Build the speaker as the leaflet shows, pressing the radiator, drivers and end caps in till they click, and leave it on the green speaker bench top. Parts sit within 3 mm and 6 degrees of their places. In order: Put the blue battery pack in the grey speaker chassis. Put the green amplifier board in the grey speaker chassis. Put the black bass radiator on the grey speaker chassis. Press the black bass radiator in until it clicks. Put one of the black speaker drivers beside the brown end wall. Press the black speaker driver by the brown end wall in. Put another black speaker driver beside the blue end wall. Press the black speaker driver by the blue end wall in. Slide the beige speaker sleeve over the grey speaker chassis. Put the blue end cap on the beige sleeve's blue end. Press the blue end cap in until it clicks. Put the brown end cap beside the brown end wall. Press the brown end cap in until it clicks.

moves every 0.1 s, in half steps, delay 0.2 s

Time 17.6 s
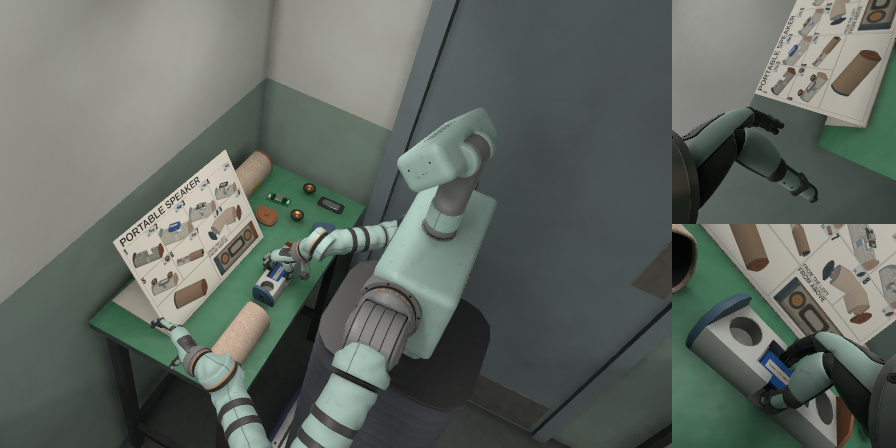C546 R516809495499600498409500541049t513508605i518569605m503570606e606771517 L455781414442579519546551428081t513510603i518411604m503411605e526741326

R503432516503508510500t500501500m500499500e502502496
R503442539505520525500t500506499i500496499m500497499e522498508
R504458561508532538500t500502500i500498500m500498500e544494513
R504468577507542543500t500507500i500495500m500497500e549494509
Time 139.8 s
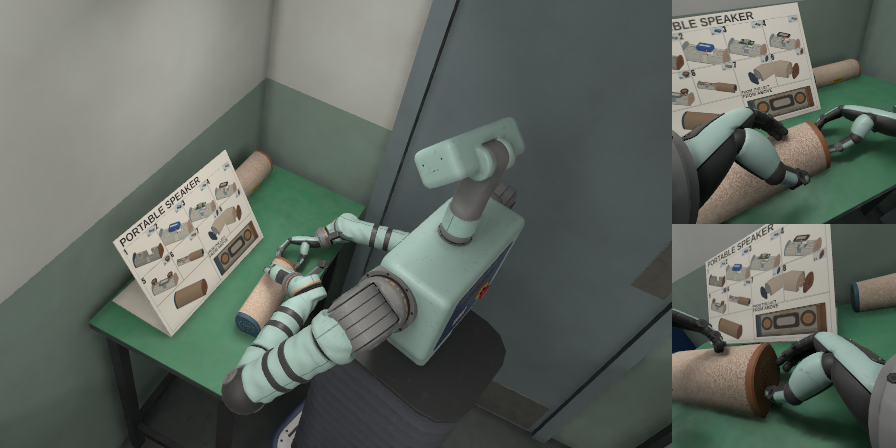C546 R521806502460547422411500546032t511517605i518561606m504561605e627772503 L521793482523581555592501460056t513495605i518427605m504426605e502758380

R510498490
R509498491t503499500i500499499 L501502496t500498500i500503500m498503501
R501496496t503497500 L495486486502498497500t500492500i500509500m499508501
R491496499t503496500 L486472472506498495500t500489500i500512500m499512500
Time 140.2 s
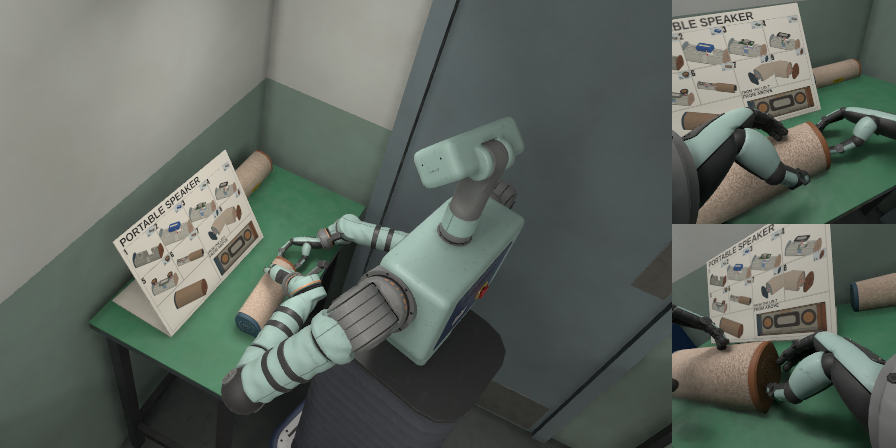C546 R523807502459547422411500546027t512521604i518561605m504561605e629773503 L521793482523581555592501460056t513495605i518427605m504426605e502758380

Rt502497500 L469476445515498493500t500489500i500507500m500507500e483462428
Rt502498500 L454492417521496491500t501486498i500509499m500505499e488444392
R501498496500500500500i500500501 L448500405525494489500t500501500i500502500m500502500e500436381
L448502405527494490500t500498500i500503500
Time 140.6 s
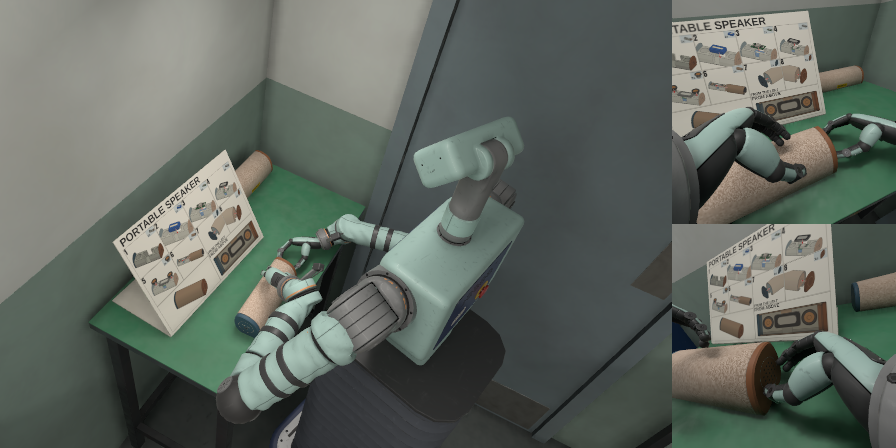C546 R522806502459547422411500546031t513518604i518560605m504561605e629773503 L517789475524577559592500462037t513486605i518437605m503436605e500754371

L447504407527496490500t502479494i499514497m501509498e550454388
Rt500506499i500496499m500497499 L447506409527496490500t499500500i500499500m500501500e584478395
Rt500513498i500492498m500495499 L451516415526496492500t499505501e614510415
Rt500509499i500495499m500497499 L457532424523496492500e627538445
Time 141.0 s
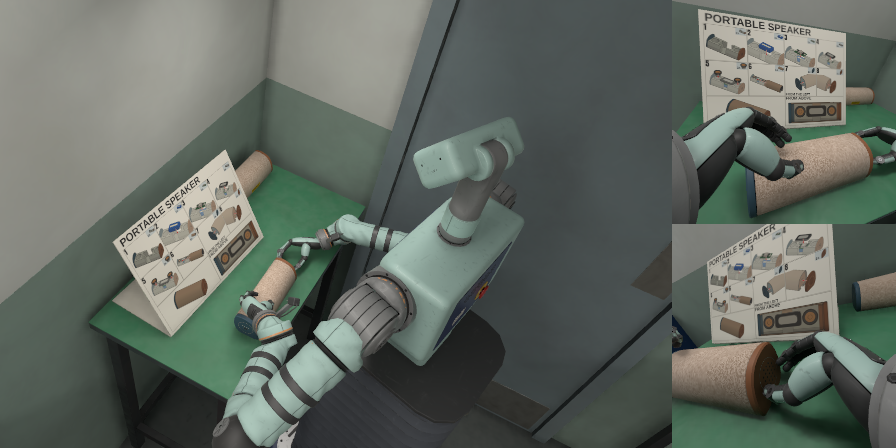C546 R522807501460547422411500546031t514517604i518560606m504561605e628772503 L505789455528561574594500465023t513477604i518443605m503440605e504741345

R502496501t499496501i500504501m500502501 L474554454514496495500e605556488
L497568490
Ri500506501 L507560515
Ri500504500 L509542521
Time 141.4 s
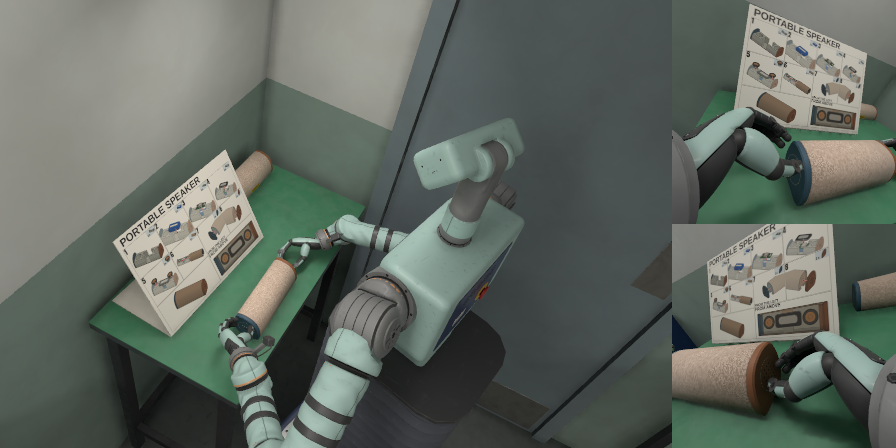C546 R522806501459547422411500546019t514525603i518555605m504558605e628773503 L496797440530547583594500467030t512482605i518439605m503439605e527747333

Ri500501500 L508520516500500500500
R501498498 L506504509
L504498508t501500500
R501498496i500499500 L506498509
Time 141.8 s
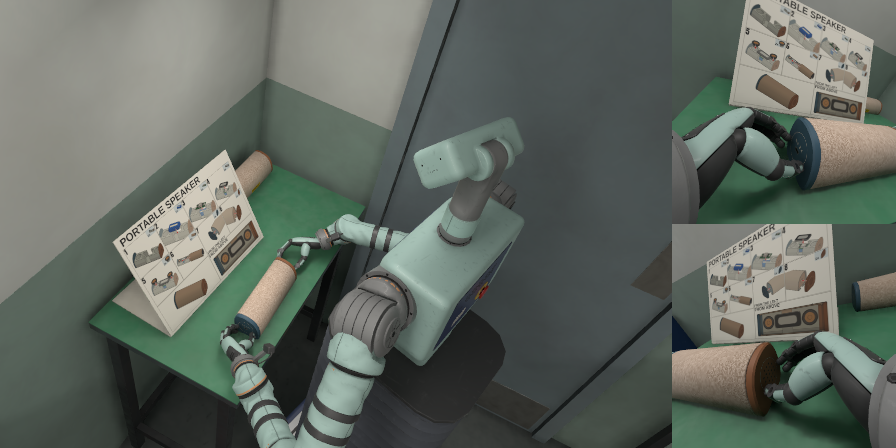C546 R522806501460547422411500546030t512518604i518561605m504560606e628773503 L497807443529547583594500467030t512482605i518439605m503439605e534755339

hold
hold
R498498493t502498501i500498500 L506498512t502501500i500501500
R497498488 L507498515
R493500482 L507498518
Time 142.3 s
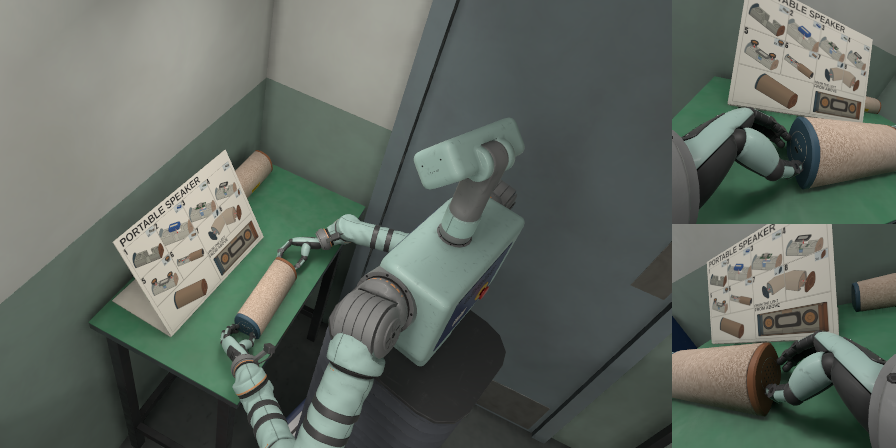C546 R522806501459547422411500546030t512519604i517562606m504560606e628773503 L497807443530547583594500467030t512481604i518439605m503439605e533755339

R491500479i501498499 L510498520t503501500
R491500476t504498500 L511498523t504501501
R488502472t505498501 L511500525t504499501m500501500
R499498502500500500500 L500498500500500500500t503490499i501506499m500503499
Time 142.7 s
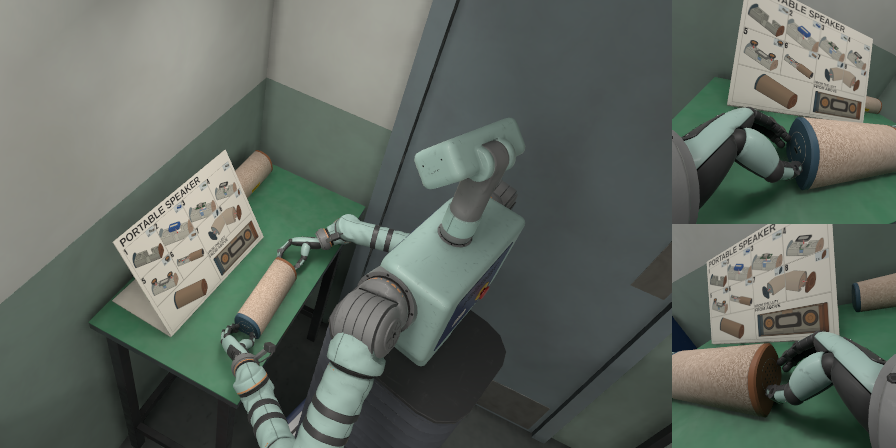C546 R522806501460548422411500546030t510519604i516561605m504560606e628773503 L497806444529547583594500467030t510482604i517439605m503439605e533755339

Rt507498501i502497500 Lt504482496i501511498m500506498
Ri501499501 Lt503479494i500514497m500507498
Rt501501500i500501501
Rt500501500 Lt501493497
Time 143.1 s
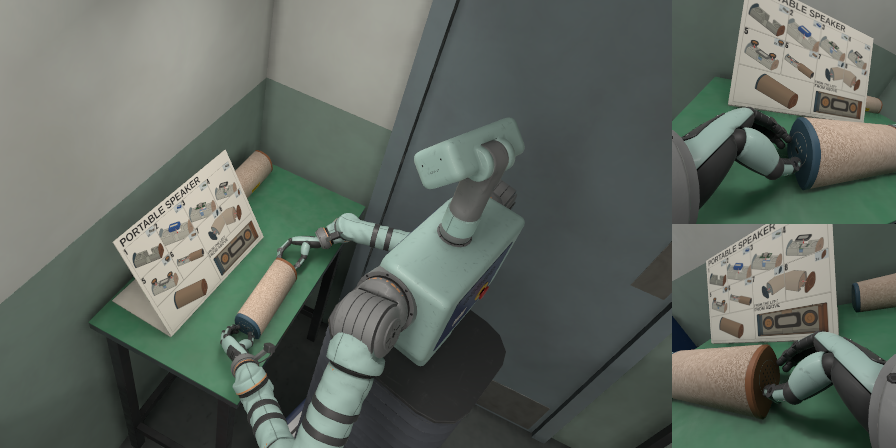C546 R522806501460548422411501546031t514517605i518560605m504560606e628772504 L497807444529548583594500467018t512474603i517444604m503442604e533755339

Rt500502500 Lt499520505i501487503m500493502
Li501484503
Li501483503
R503500500 L502496501i501488502
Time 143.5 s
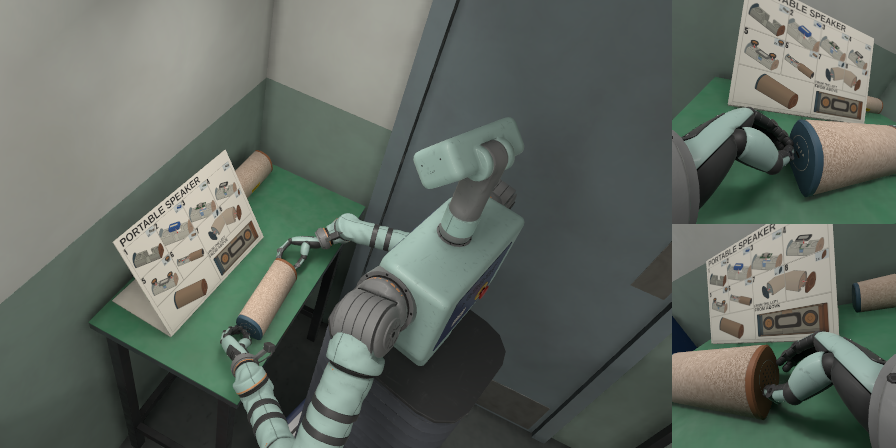C546 R522806501460548422411501546031t513517605i518560606m504560606e628772503 L497807444529548583594500467004t514464600i517451603m503446604e533755339

R503502502499500502500t501502500 L501498496t500507501
R505502504498500503500 L500498493t501507501i501496500
R505500504t499500500 L501496496503500500500t500503501i500504499
Lt500499500i499506499
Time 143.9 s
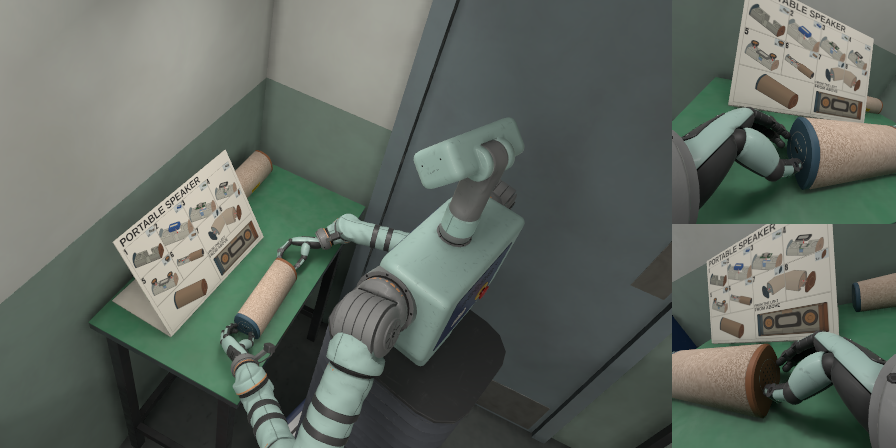C546 R522806501460547422411501546030t513518605i518560606m504560606e628772503 L497807443529548583594500467032t512481604i518433606m503440605e533755339

L501496498500500500500t500498500i499506499
hold
Li500502500
hold
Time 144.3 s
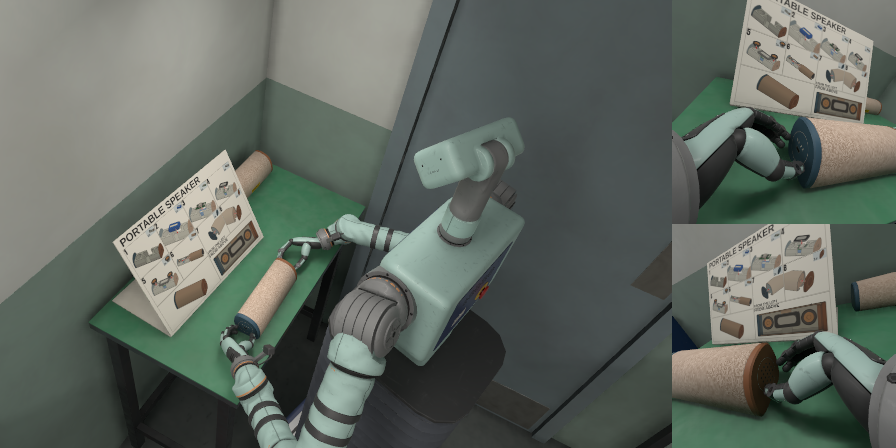C546 R522807502459546421411500546029t513519605i518560606m504560606e628773503 L497806442529547584594500467032t513483605i518438605m503439605e534755339

L502498501
R503498502 L503498502
hold
hold
hold
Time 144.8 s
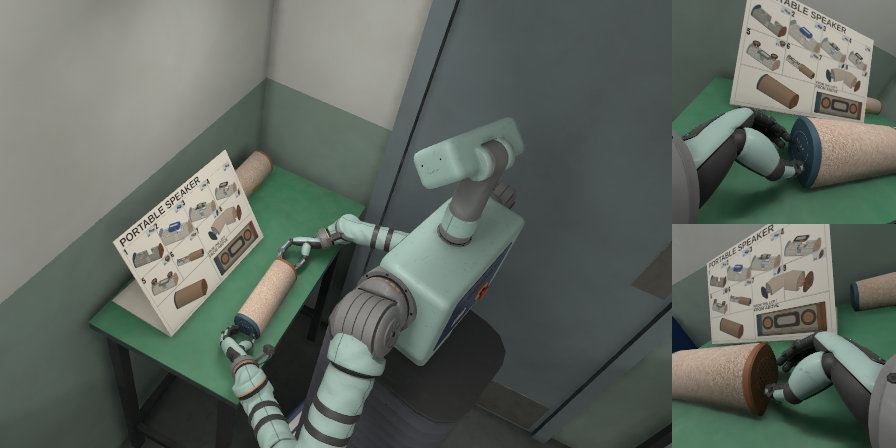C546 R522807502459546421411500546029t513518605i518560606m504560606e629773503 L497807443529547583594500467030t513482605i518439605m503439605e534755339

R510474510506500499500t500496500i500504500m500504500 L495474484t500504500i500495500m500495500
R523448517512500494500t500491500i500509500m500509500 L489446467t500510500i500490500m500490500
R530426502521500488500t500486500i500514500m500514500e543486529 L493422462t500515500i500485500m500485500
R533410485529500484500t500483500i500516500m500516500e539488521 L499406467t500516500i500484500m500484500
R535402479532500484500e527490517 L503416475
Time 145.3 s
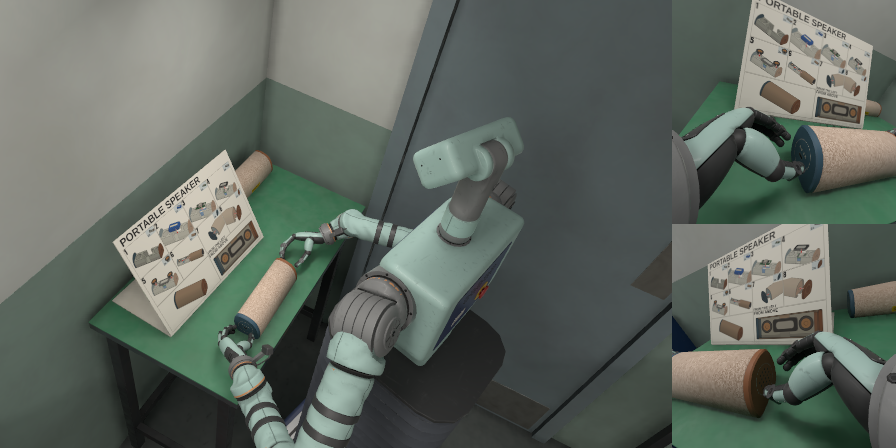C546 R525802504460551424411500546036t512515605i518564606m504564606e632771506 L496801439529547583594500467038t513486605i518435605m503435605e532750335

R534406480532500484500e510490520 L502436484
R526424484527500487500e499490522 L500464493
R518444489520498490500e490492520 Lt500501500
R512470494 L502498501500500500500
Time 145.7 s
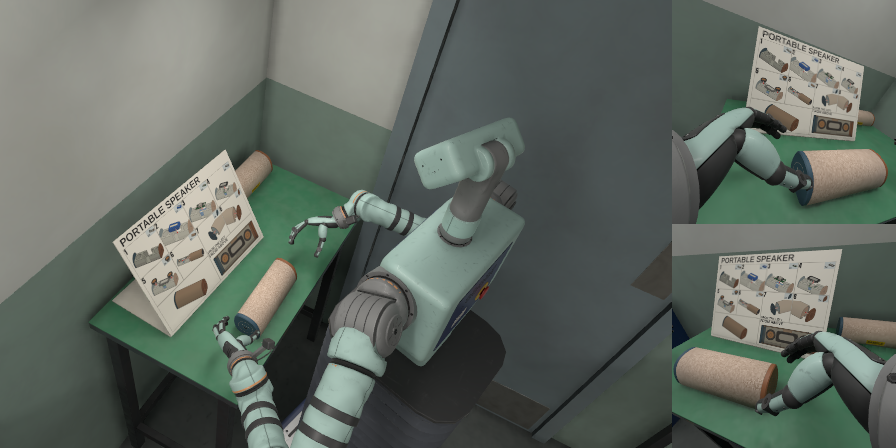C546 R532782501468572439411500546068t512499605i518580606m504579606e639769510 L496784433529547583594500467069t513501605i518420605m503420605e527736326

R504488498501500498500 L500498500
R500496500500500500500
hold
R503498500
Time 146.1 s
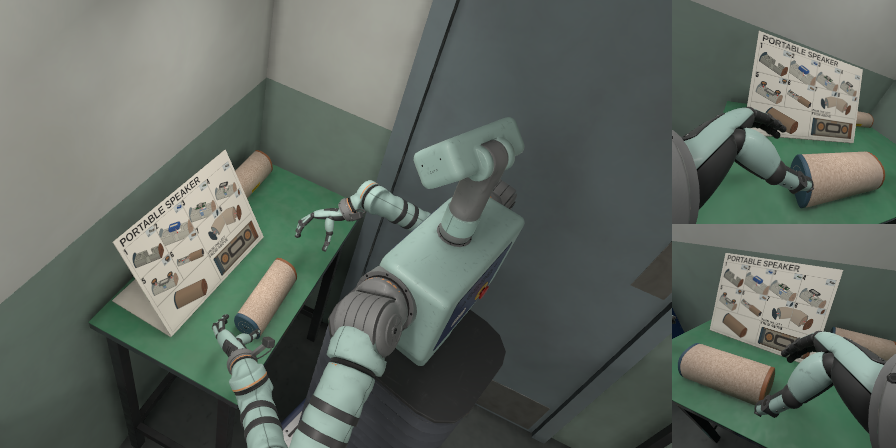C546 R535775499471579446411500547069t512498605i518580606m504580606e638768513 L495783433529547583594500467070t513502605i518419605m503419605e527735325

hold
hold
hold
hold
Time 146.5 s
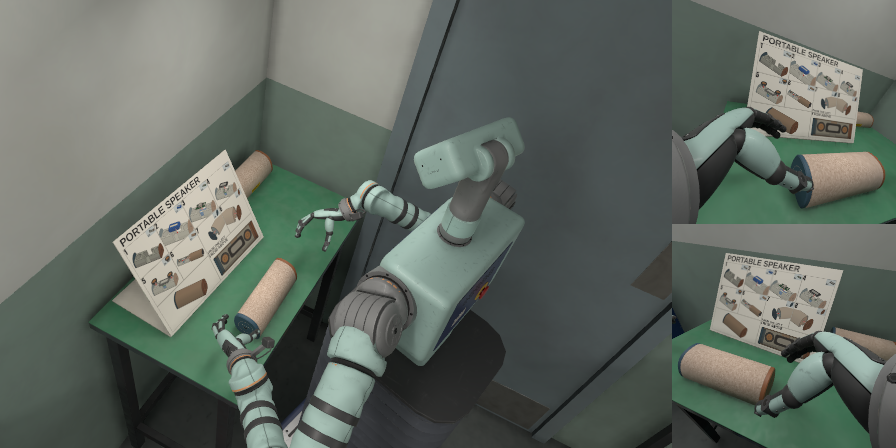C546 R535775499471579446411499546069t512498605i518580606m504580606e638768513 L495783433529547583594500467070t513502605i518419605m503419605e527735325

hold
hold
hold
hold
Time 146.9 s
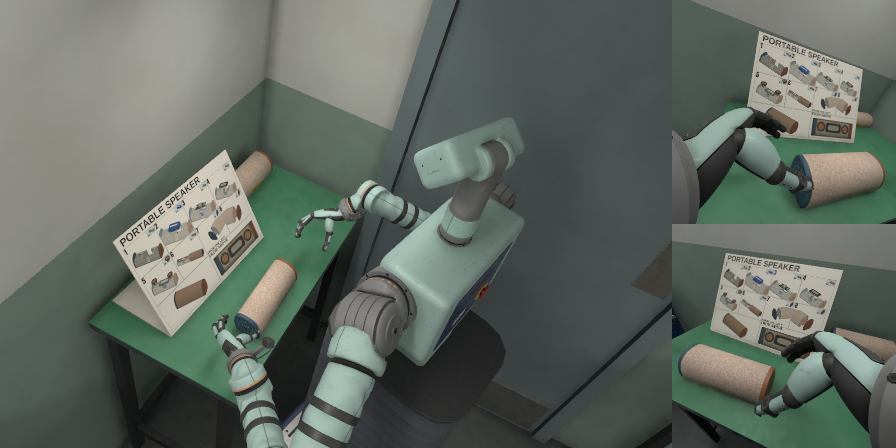C546 R535775499471579446411500546069t512498605i518580606m504580606e638768513 L495783433529547583594500467070t513502605i518419605m503419605e527735325

hold
hold
hold
hold
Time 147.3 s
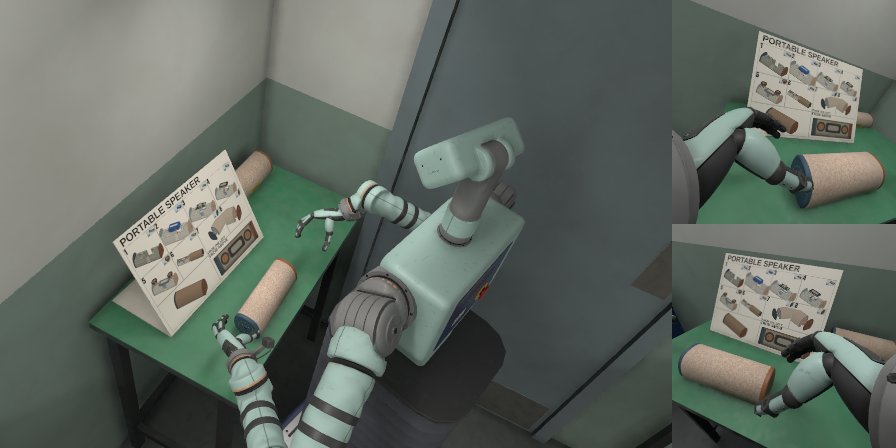C546 R535775499471579446411500546069t512498605i518580606m504580606e638768513 L495783433529547583594500467070t513502605i518419605m503419605e527735325

done
